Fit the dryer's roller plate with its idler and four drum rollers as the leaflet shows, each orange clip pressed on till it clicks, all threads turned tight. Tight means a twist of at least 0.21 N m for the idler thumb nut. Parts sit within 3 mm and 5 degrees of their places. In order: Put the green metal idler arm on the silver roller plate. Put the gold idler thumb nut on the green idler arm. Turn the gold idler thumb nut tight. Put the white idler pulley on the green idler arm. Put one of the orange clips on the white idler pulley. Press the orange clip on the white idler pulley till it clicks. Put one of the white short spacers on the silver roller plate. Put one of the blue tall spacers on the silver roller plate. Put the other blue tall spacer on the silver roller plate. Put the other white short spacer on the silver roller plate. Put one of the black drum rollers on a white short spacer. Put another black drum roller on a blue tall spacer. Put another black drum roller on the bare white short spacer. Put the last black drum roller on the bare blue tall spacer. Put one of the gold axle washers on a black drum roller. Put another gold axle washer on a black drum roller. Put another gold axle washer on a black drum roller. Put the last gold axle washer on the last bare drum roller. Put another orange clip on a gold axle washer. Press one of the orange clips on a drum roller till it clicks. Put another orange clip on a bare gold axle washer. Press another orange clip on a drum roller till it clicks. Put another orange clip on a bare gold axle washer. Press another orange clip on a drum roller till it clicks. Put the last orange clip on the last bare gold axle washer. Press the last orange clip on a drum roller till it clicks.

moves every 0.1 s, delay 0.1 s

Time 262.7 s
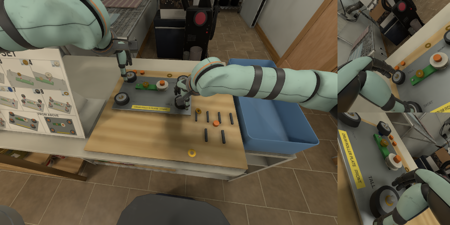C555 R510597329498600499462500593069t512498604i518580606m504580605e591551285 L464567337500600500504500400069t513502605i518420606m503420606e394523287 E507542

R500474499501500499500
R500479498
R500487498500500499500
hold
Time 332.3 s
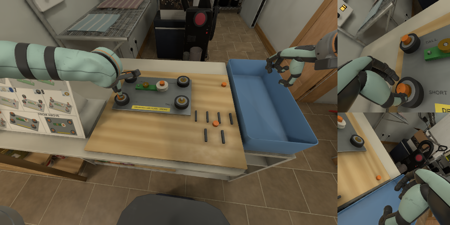C555 R575568323500600500479500598021t513516590i514563591m505537562e627531242 L448593338500600500554500416027t513481605i517441605m503440605e394527289 E507542

hold
L500498500t500494500i500504500m500505500
hold
Lt500494500
L500499499t500495500i500504500m500505500
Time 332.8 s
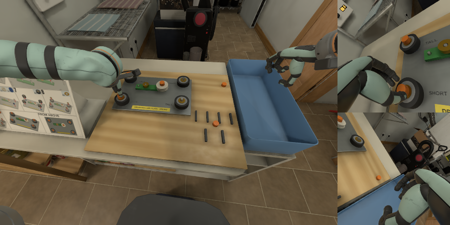C555 R575568323500600500479500598021t513516590i514563591m505537562e627531242 L448593338500600500554500416020t513477605i517444605m503444605e395527289 E507542

L500500499t500495500m500505500
L500501499t500495500i500504500
L500503499t500495500i500504500m500505500
L499505499t500495500i500504500m500505500
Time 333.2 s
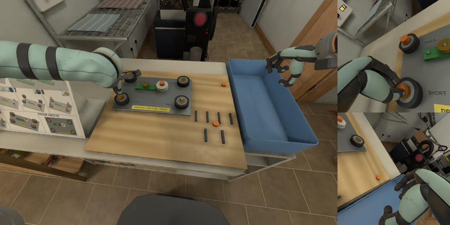C555 R575568323500600500479500598021t513516590i514563591m505537562e627531242 L448594338500600500554500416010t513471605i517448605m503449605e395527290 E507542

L499507499t500495500i500504501
L500510499t500499499i500504500m500504500
Li500505500m500503501
Li500507499m500503501
